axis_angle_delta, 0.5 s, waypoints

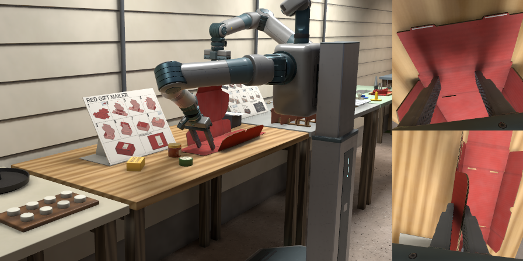R 507 -46 276, 3 0 -100, -100 0 -3, 15. L 411 190 19, 0 -54 -84, 100 0 0, 63. Base. Camera -749 1944 534, 56 -80 -21, -82 -57 0

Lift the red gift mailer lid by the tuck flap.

right position: 0.1 6.9 -4.1; rotation: -0.13 0.99 0.03 0.8; gripper: 1.4
left position: -0.2 0.2 -0.9; rotation: 0.98 0.12 0.16 1.1; gripper: 6.3
base: 0.0 0.0 0.0
